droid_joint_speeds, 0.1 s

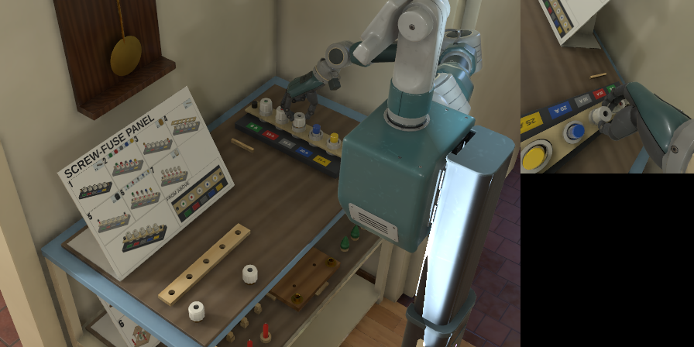R joints 47 73 -66 85 100 -40 -35, 533 -376 103, -1 0 -100, 82 57 -1, 27, tips 14 27 124, 24 69 125, 6 68 124, -10 40 59, -21 40 54. Torso joints 759. Base. Camera -354 931 1309, 46 -58 -67, -79 -62 0

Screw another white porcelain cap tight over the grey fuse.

[0.00, 0.11, -0.14, 0.44, -1.65, 0.20, 2.52, 0.87, 0.000, 0.000, 0.000, 0.000, 0.000, 0.000, 0.000, 0.000, 0.000, 0.000, 0.000, 0.000, 0.000, 0.000, 0.000, 0.000, 0.000, 0.000, 0.00]
